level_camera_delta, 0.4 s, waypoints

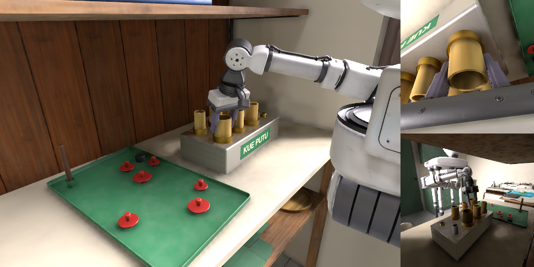R 58 285 719, -16 95 27, -86 1 -52, 51. Base. Camera 420, -1 40 92, 100 3 0

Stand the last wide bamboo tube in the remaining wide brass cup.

R500501500500500500514
